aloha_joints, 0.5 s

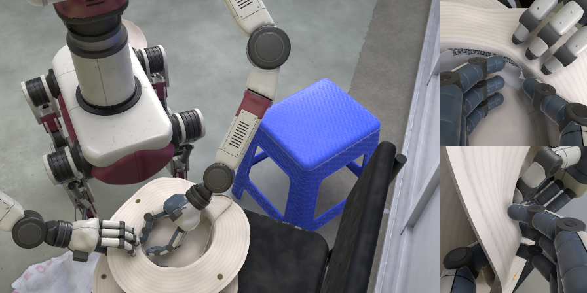R joints 64 41 80 74 4 -25 -136, 557 -102 563, 28 84 -47, 14 44 88, 0, tips 0 -3 141, 23 3 143, 0 12 146, -23 2 143. L joints 71 18 71 62 -7 -20 -9, 560 -54 546, 12 -83 -55, -89 -33 31, 19, tips 0 19 145, 23 -17 147, 0 -17 146, -23 -17 147. Torso joints 121. Camera 1187 -165 1651, -58 27 -77, 41 91 1
[1.234, 0.321, 1.232, 1.086, -0.121, -0.349, -0.149, 0.15, 0.000, 0.019, 0.145, 0.023, -0.017, 0.147, 0.000, -0.017, 0.146, -0.023, -0.017, 0.147, 1.116, 0.707, 1.392, 1.284, 0.066, -0.438, -2.382, 0.00, 0.000, -0.003, 0.141, 0.023, 0.003, 0.143, 0.000, 0.012, 0.146, -0.023, 0.002, 0.143, 0.121]

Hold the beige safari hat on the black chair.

[1.233, 0.320, 1.233, 1.084, -0.121, -0.350, -0.150, 0.16, 0.000, 0.020, 0.146, 0.023, -0.017, 0.147, 0.000, -0.017, 0.146, -0.023, -0.018, 0.147, 1.121, 0.694, 1.390, 1.278, 0.066, -0.431, -2.376, 0.00, 0.000, 0.012, 0.133, 0.023, -0.001, 0.142, 0.000, -0.003, 0.141, -0.023, -0.002, 0.142, 0.121]
